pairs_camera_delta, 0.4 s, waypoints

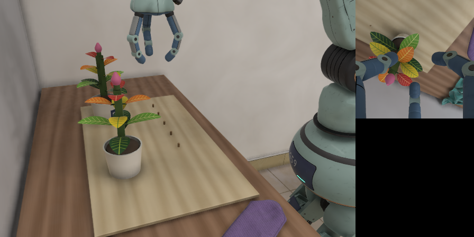R -57 -148 667, -2 89 46, 33 44 -84, 55, tips 0 -35 147, 31 18 147, -31 18 147. Base. Camera 499, 0 -89 -45

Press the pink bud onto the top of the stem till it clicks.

position x=+20 y=-4 z=+0 rotation rx=-0.4 ry=+0.2 rz=-0.4 thumb thumb_x=+0 thumb_y=+0 thumb_z=+0 index index_x=+0 index_y=+0 index_z=+0 middle middle_x=+0 middle_y=+0 middle_z=+0 | base forward=+0 left=+1 turn_left=+0.0
